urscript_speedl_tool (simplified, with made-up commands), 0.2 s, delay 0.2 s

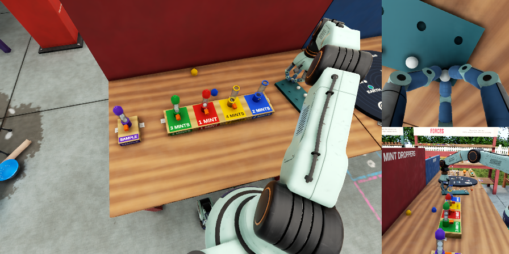R 520 649 624, 1 100 0, -26 0 97, 13, tips 0 -15 146, 13 7 145, -12 7 145. Base. Head -14 62. Camera 685, 0 88 47, 100 0 0

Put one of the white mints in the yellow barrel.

speedl(in_tool([0.200, -0.038, -0.171, 0.00, 0.00, 0.00]), a=5)
rq_move(255)
set_thumb([0.000, 0.000, 0.000])
set_index([0.000, 0.000, 0.000])
set_middle([0.000, 0.000, 0.000])
set_base([0.000, 0.000, 0.00])
set_head([0.00, 0.00])
